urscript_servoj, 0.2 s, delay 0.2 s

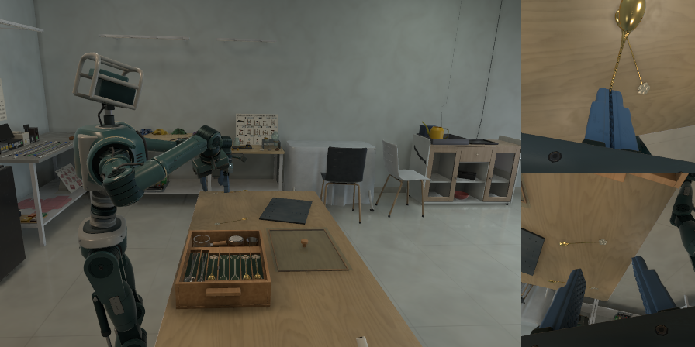R joints 101 89 -79 118 -60 86 -68, 358 -311 1206, 15 47 -87, -96 -15 -25, 49. L joints 77 18 -71 86 -96 88 40, 485 -14 1087, -1 -30 -95, -43 -86 28, 1. Torso joints 501. Base. Camera 93 -1541 1577, 33 91 -25, 94 -33 2
servoj([1.7575, 1.5497, -1.3734, 2.0640, -1.0501, 1.5007, -1.1925]) # right
rq_move(141) # right
servoj([1.3464, 0.3098, -1.2336, 1.5075, -1.6716, 1.5411, 0.7012]) # left
rq_move(252) # left
set_torso([0.501])
set_base([0.000, 0.000, 0.0000])

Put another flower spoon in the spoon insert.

servoj([1.7165, 1.5295, -1.3414, 2.0551, -0.6864, 1.3335, -1.6965]) # right
servoj([1.1075, 0.4558, -0.9894, 1.7685, -1.5352, 1.1969, 0.9739]) # left
rq_move(254) # left
